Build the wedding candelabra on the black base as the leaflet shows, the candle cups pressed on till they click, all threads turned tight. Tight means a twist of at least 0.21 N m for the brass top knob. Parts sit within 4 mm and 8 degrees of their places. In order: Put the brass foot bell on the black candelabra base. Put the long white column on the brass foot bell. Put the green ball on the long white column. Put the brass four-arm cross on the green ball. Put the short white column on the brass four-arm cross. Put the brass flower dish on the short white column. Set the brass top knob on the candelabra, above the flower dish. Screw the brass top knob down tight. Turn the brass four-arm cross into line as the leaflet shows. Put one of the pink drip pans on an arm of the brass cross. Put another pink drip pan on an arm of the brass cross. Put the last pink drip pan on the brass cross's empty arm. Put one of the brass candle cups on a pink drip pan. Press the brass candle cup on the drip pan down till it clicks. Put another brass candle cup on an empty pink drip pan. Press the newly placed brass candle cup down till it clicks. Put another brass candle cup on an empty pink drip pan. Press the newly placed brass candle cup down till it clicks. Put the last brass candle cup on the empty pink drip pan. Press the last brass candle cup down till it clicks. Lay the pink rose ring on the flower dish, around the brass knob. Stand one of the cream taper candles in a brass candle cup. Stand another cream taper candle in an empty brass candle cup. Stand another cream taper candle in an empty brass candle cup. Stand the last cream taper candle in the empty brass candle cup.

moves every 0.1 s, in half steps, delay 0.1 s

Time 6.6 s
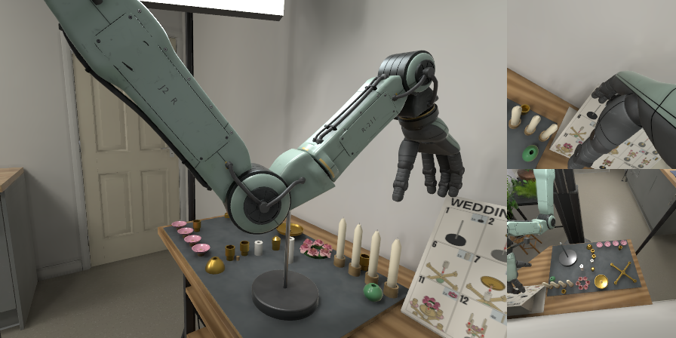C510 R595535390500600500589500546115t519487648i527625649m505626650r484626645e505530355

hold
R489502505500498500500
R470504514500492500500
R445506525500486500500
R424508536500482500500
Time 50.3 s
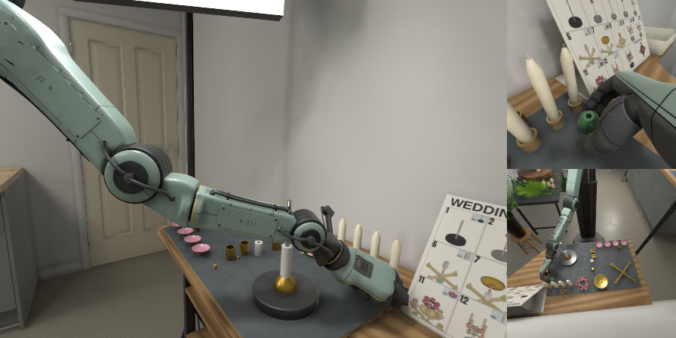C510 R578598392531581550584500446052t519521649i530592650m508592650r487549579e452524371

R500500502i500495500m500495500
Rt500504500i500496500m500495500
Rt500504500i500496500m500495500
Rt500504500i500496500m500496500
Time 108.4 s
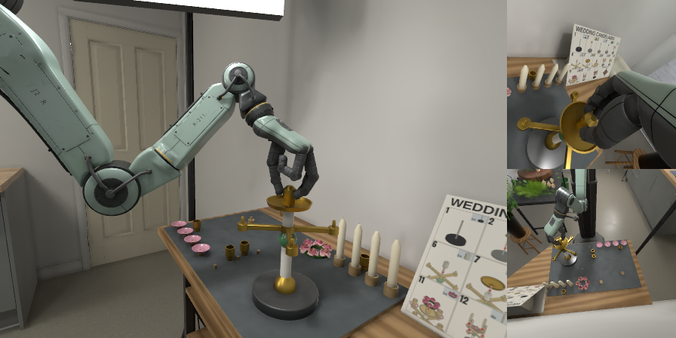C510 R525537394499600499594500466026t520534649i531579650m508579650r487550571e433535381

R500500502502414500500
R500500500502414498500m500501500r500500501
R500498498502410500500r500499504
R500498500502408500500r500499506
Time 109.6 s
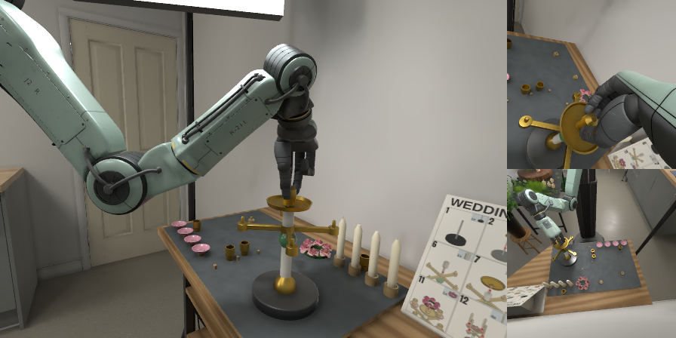C510 R525536394500600499537500593023t520535648i530577649m508578649r487548578e448528366

R502500502500556500500t501509498i500497499r500500497
R500500502500584500500r500500497
R500500502500592500500r500501497
R500500502500592500500r500501497
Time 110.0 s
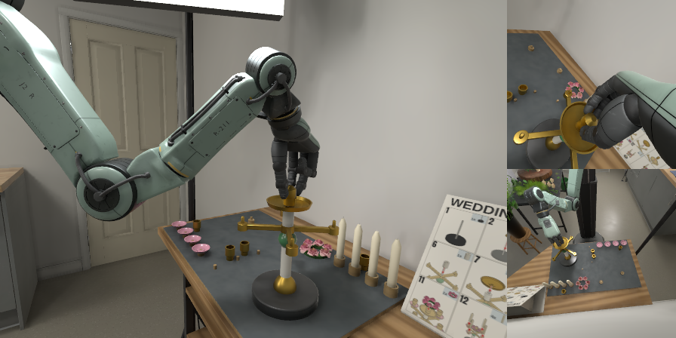C510 R525537394500600500568500574022t520536648i530576649m508578649r487548574e441532368

R500500500500590500500r500501497
R500500500498588498500
R500500500498586500500r500501497
R500500500498586500500
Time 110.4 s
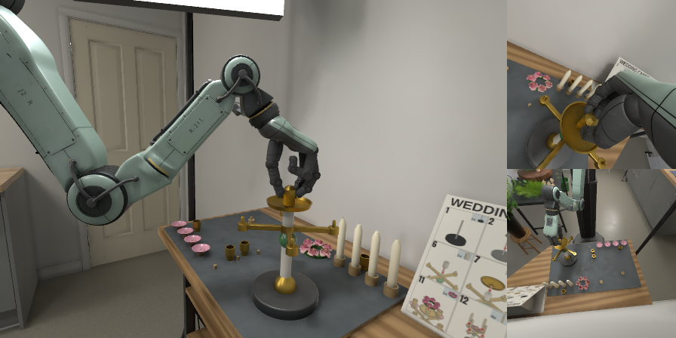C510 R525537394500600500599500514022t520536648i531576649m508578650r487550570e433536374

R500500500498588500500
R500500498498592500500r500502499
R500500498498574500500t500505499i500498500m500498499r500501500
R500498498498534500500t499500500i500499500m500499500r500499500
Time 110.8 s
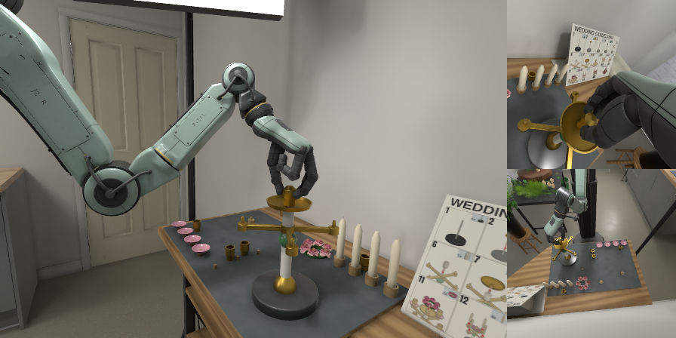C510 R525537394500600501586500449022t520536648i531577649m508578650r487551568e435534384

R500498498498488500500t500499500i500501500m500501500r500499501
R498500498500442500500
R498500498500416500500t500499500i500502500m500501500
R500500498500410500500m500502500
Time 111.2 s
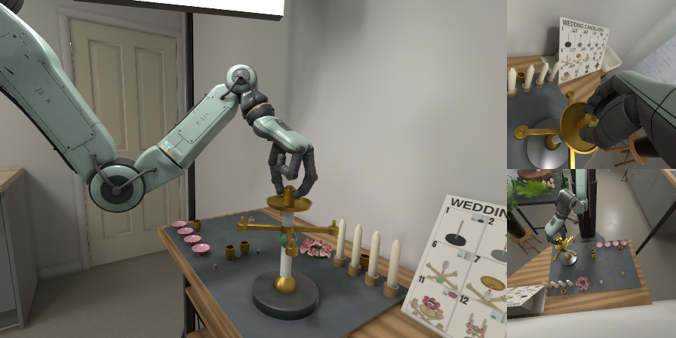C510 R525537394500600500588500453025t520534649i531578649m508579650r487550568e434534383

R500500500502412500500t499498500i500502500m500503500
R500500502502414500500m500502500
R500498500502414500500t500498500r500499501
R500498500502410500500t500498500r500498506
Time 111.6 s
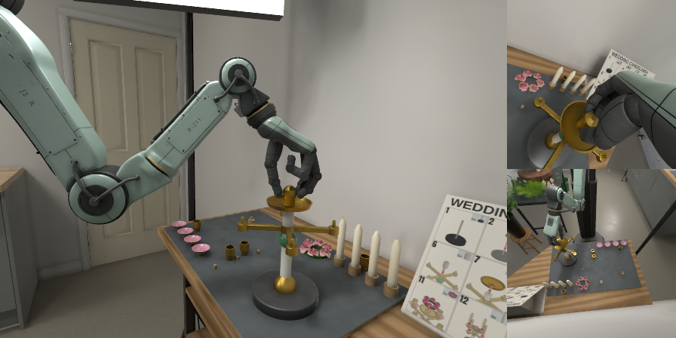C510 R525537394499600499599501517029t520533649i531580650m509581650r487551568e433536374

R500498500502408500500t500501500i500501500r500498510
R502498500502406500500t500505500i500497500m500496500r500499510
R500498500502406500500i500496500m500495500
R500498498504428499500m500495500
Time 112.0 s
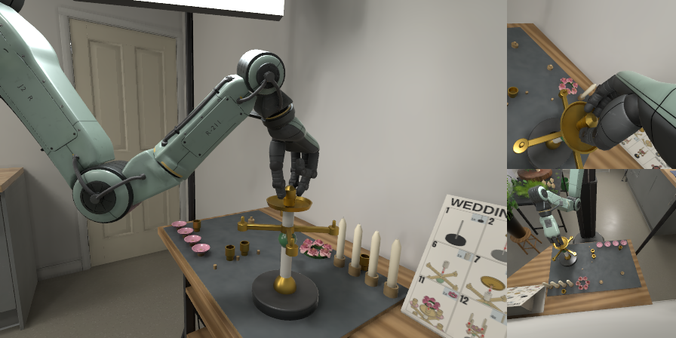C510 R525537394500600499565501576029t520533649i531581650m509581650r487548578e441532368

Rt499502499i500501500m500500499
R500498500500516500500t499506498i499500500m500499499r500500498
R498500502500560500500t500509497i499498499m499497498r500500496
R499500504500586500500t500505499i500499500m499497500
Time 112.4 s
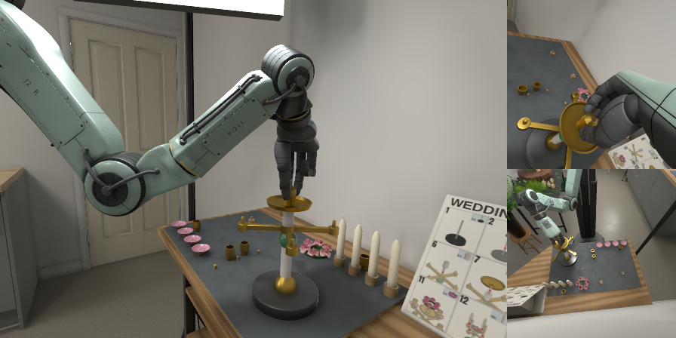C510 R525537394500600499545500589025t520535649i531578650m509579650r487548580e446529366

R498498502500592500500t502506499i500499500m500498500r500500496
R500498502500592500500t502507498i500498499m500497499r500500497
R500500502500590498500t502508498i499497499m500496498r500500497
R500500502498588498500i499497499r500501497
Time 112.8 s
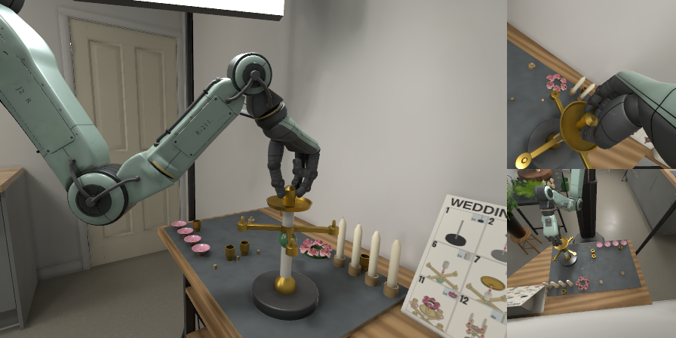C510 R525537394499600500591501542023t519536648i531578650m508578650r487548574e435535371

R500498502498588500500t502509498r500501497
R500498502498588500500m500496499r500501497
R502498500498590500500i500496499r500501497
R502498500498592500500t501507499
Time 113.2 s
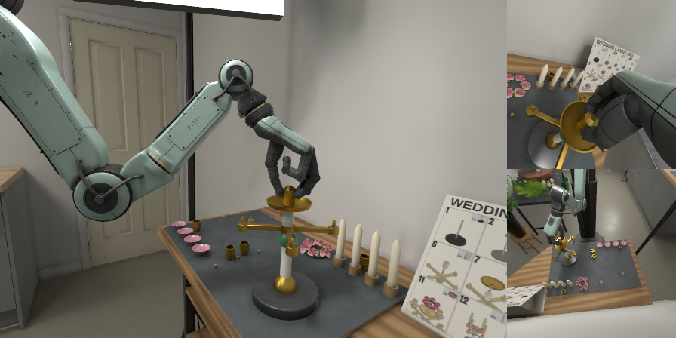C510 R525537394499600500597501477023t519536648i530578649m508578649r487549571e433536379

R500498500498564498500t500503500i500499500m500499500r500500499
R500498500498522498500t499500500i499500500m500501500r500499502
R500498498498472500500i499501500
R500500498500430502500t500500499i500501500m500501500
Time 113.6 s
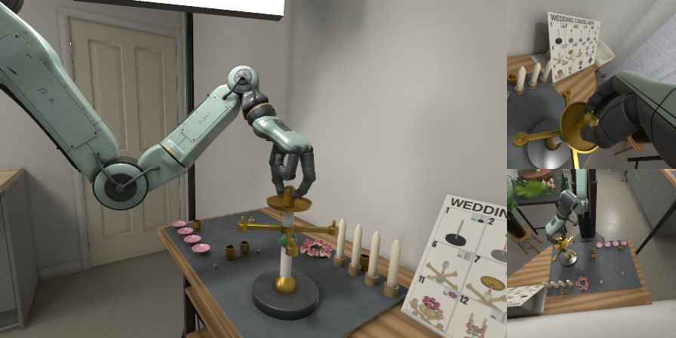C510 R525537394500600500577500436024t519535649i530578650m508578650r487550569e436533386

R500500498500414500500t500499500i500502500m500502500
R500500500500412500500t500499500i500502500
R500500502502412500500
R500500500502414500500t501499500
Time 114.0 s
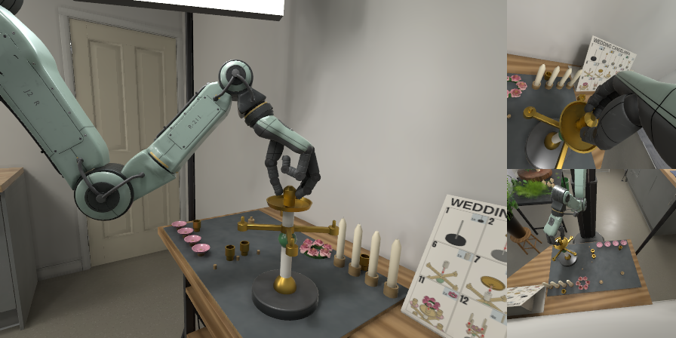C510 R525537394499600499599500489028t519534648i530580650m508580650r487549571e433536378

R500500498502414500500t501498500i500499500m500501500r500500503
R500498500502410500500r500499504
R500500500502408500500t500501500i501500500m500499500r500499508
R502500500502406500500t500504500i501497500m500495500
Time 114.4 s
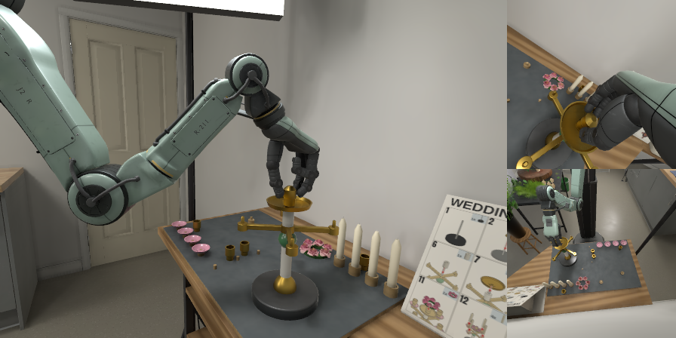C510 R525537394500600499585501553030t520532648i530580650m508581650r487549573e437535370

R500500500502408500500
R500498498502438500500t500499500i500496500
R500498498502476502500t500502499i500501500m500500499
Rt500506499i499500500m500498499r500501498
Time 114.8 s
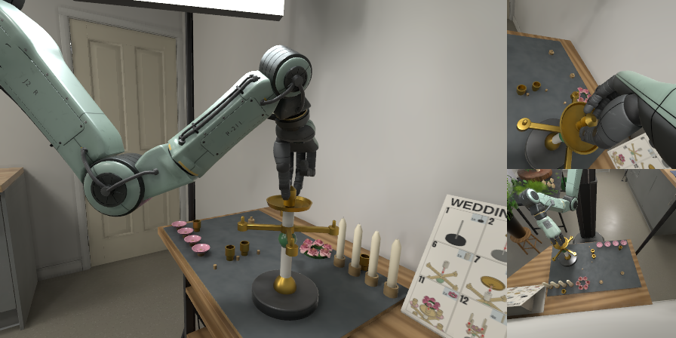C510 R525537394501600499539500592025t520534649i531577650m508578650r487548579e447528366

R498498502500498500500t500510497i499498499m500496498r500500496
Rt500510498
Ri500497499m500495498r500500497
R500498502500504500500r500500497
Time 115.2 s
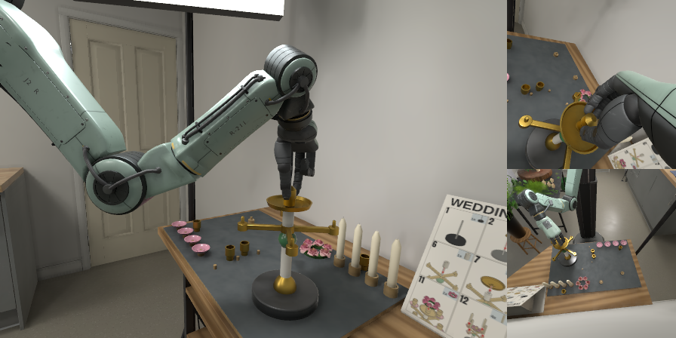C510 R525537394500600500536500593023t520535648i530577649m508577649r487548576e448528366

R500498502500534500500r500500497
R500500502500570500500r500501497
R498500502500588500500t501509498r500501497
R498500500500592500500
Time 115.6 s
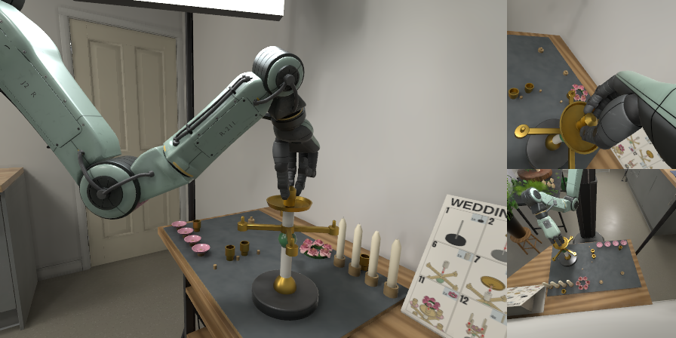C510 R525537394500600500559500581023t519535648i531576649m508577649r487549572e443531367

R500500500500590500500r500501497
R500500500498590500500
R500500500498588498500
R500500500498588498500t502509498r500502498
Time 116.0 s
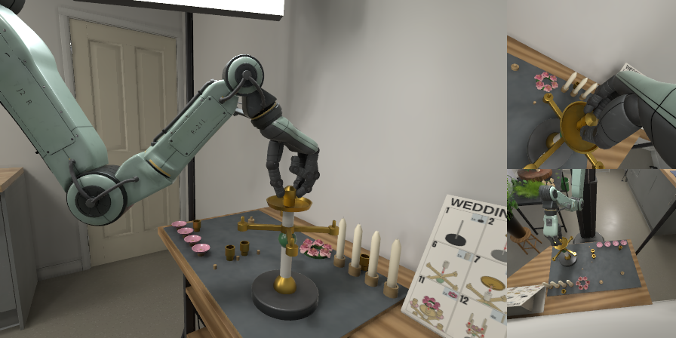C510 R525537394499600500597501525022t519536648i531577649m508578649r487550569e434536373

R500500500498588500500
R500500500498590500500
R500500500498592500500t501507498
R500498500498560500500t500503500i500499500m500498500
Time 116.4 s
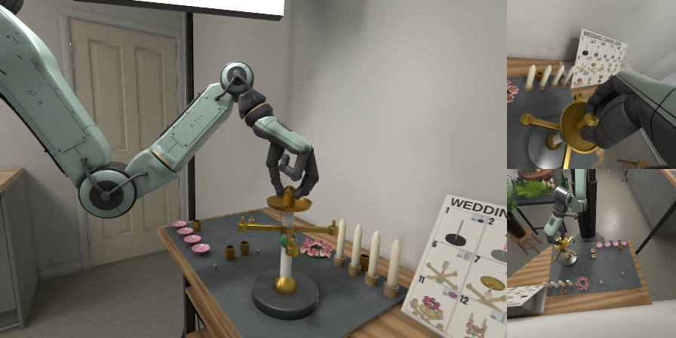C510 R525537394500600501591500459022t520536648i531577649m508578649r487552567e434535382

R500498498498518500500t499500500i500501500m500501500
R500500498498468500500t500499500
R498500498500428500500i500501500m500501500
R498498498500412500500t500499500i500501500m500501500
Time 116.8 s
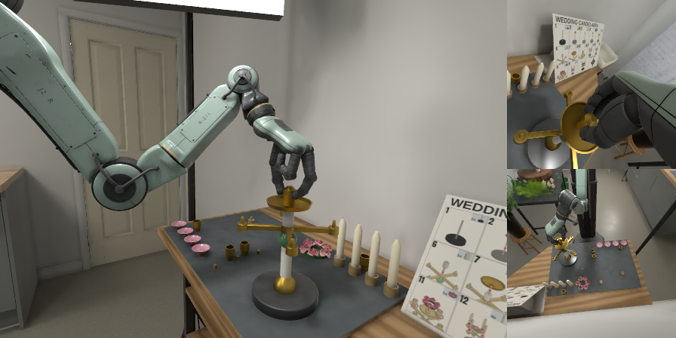C510 R525537394500600500583500445025t520534649i531578649m508579649r487552567e435534384

R500500498500410500500t500498500i500502500m500502500
R500500500502410500500i500502500
R500500500502412500500i500501500
R500498500502412500500t500498500i500501500r500498505
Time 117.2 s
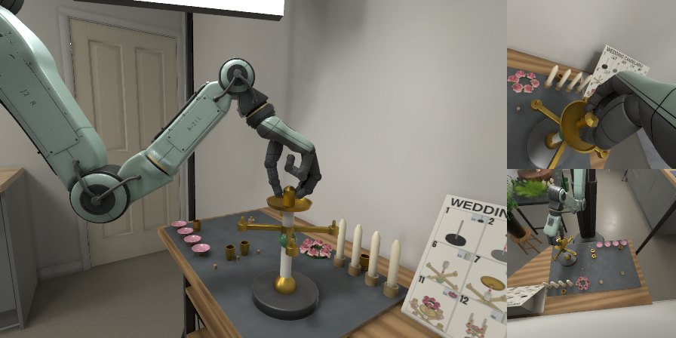C510 R525537394499600499600501509029t520533649i531580649m508580650r487552567e433536375

R500498500502410500500m500501500r500498506
R500500498502406500500t500502500i500500501m500498500r500497512
R502500498502406500500t500505500i500497501m500496500
R502498500502412500500
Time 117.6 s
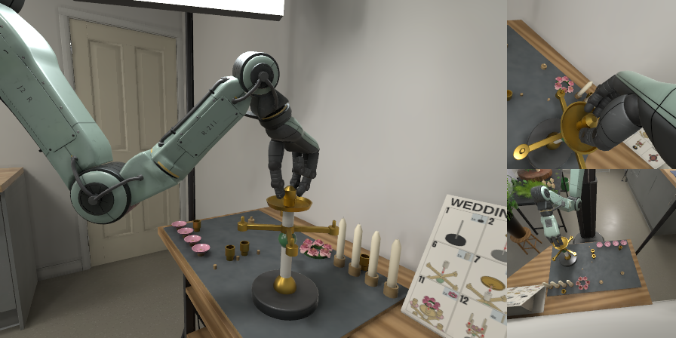C510 R525537394500600499572501570031t520532649i531581650m508581650r487549574e440533368

R500498500502448500500t500501500i500499500m499500500
R500498500502492500500t500504498i500499499m500499499r500500499
R498500500502540502500t500508498i499497499m500498499r500500496
R498500502500576500500t500510498m500496499
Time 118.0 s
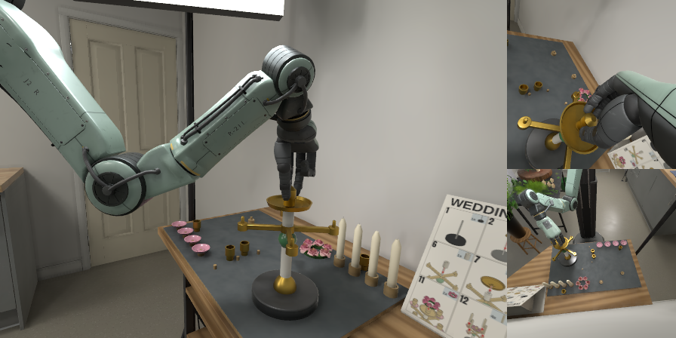C510 R525537394500600500540500591026t520534649i531579650m508578649r487549580e447528366

R498500502500590500500r500500496
R500500502500594500500t502509498i500496499m500496499r500500497
R500500502500592500500m500495499r500500497
R500500502498588498500t502509498r500500497
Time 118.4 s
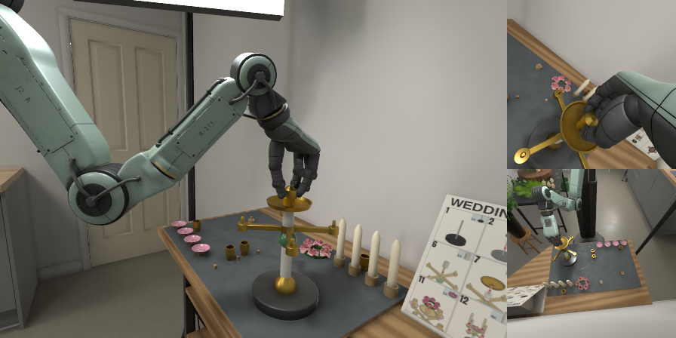C510 R525537394499600500587501550023t519536648i530578650m508578649r487549575e436535370

R500500502498586498500i499496499r500501497
R500500502498588500500
R500500500498590500500t502509498r500501497
R502500500498592500500
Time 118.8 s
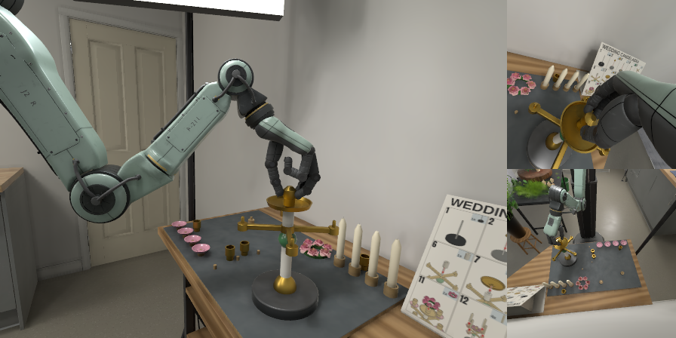C510 R525537394500600501599501485022t519536648i531577650m508578650r487549571e432536378

R500500500498582500500t501506499i500497500m500497499
R500498500498544500500t500502500i500499500m500499500r500500501
R500498500498498500500t499500500i500501500m500501500r500500502
R500500498500450500500t500499500m500501500
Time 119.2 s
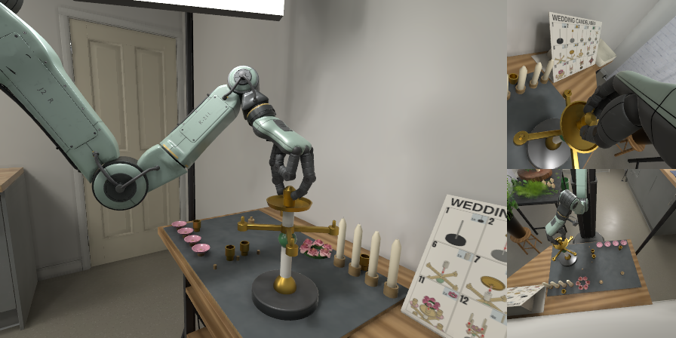C510 R525537394500600500577500436023t519535649i531577650m508578650r487550569e436533386

R500500498500420500500i500501500m500502500
R500500498500410500500t500499500i500502500
R500500500500408500500t500498500i500503500m500503500
R500500500502412500500
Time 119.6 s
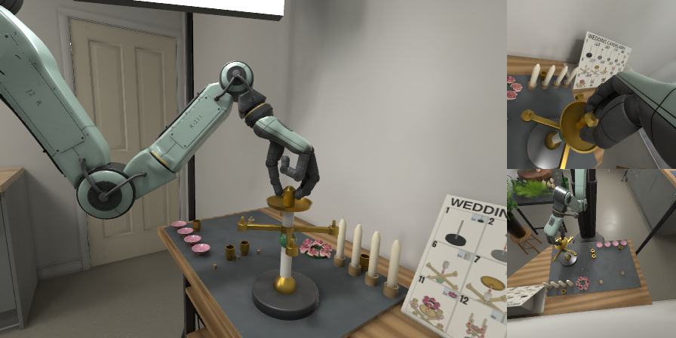C510 R525537394499600499598500482026t519534649i531579650m508580650r487550571e433536379

R500498500502414500500t500498500i500501500r500499503
R500498500502412500500t500498500r500499505
R500500500502408500500r500499506
R500500498502406500500t500505500i500497500m500496500r500499506
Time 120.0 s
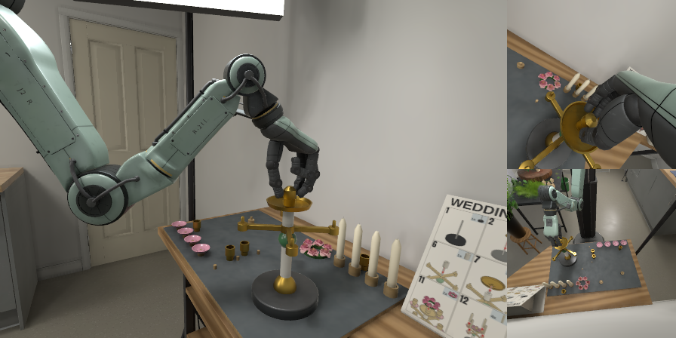C510 R525537394500600499588501547031t519532649i531581650m508582650r487549574e436535371

R500500498502406500500i500495500m500494500r500500504
R502498500502424500500i500495500
R502496500502460502500t500503499i500499500m500499499
R500498500t500508497i499499499m500499498r500500497
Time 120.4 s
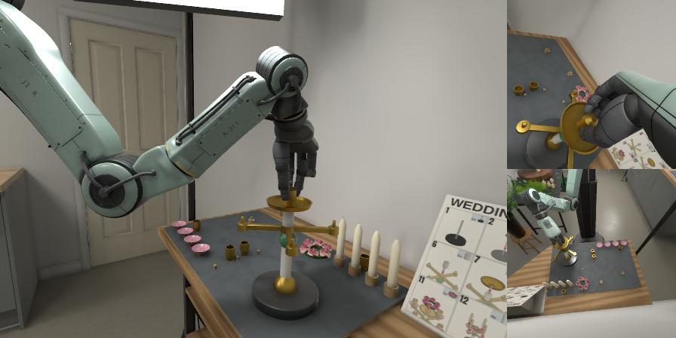C510 R525537394501600499541501591024t520534649i531577650m508578650r487548579e446529366

Rt500511497i499498499m500497498
Ri499497499r500500496
R500498502500518500500i500496499r500500497
R500500502500556500500m500496499r500500497
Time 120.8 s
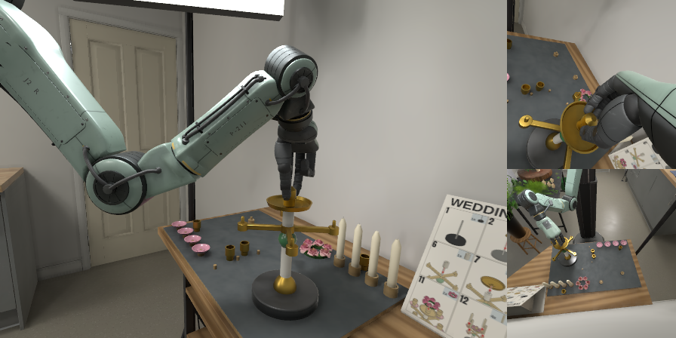C510 R525537394500600500537500593023t520536648i530577650m508578649r487549576e448528366

R498498502500584498500r500500497
R498498502500592498500i499497499r500501497
R500500502500590500500
R500500502500588500500r500501497
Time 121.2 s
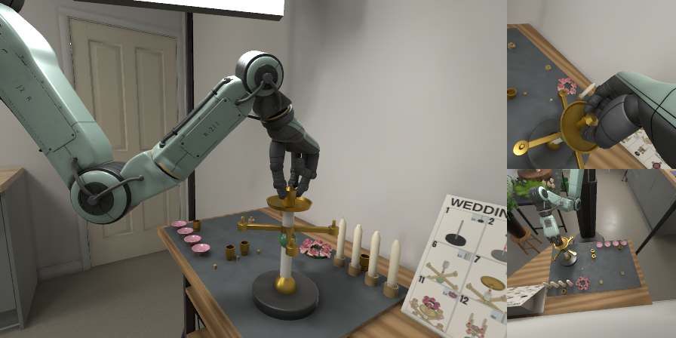C510 R525537394500600500579500561022t519536648i531577649m508578650r487549572e438534369

R500498500498588500500
R500500500498588500500r500501497
R500500500498588498500
R500498500498588500500
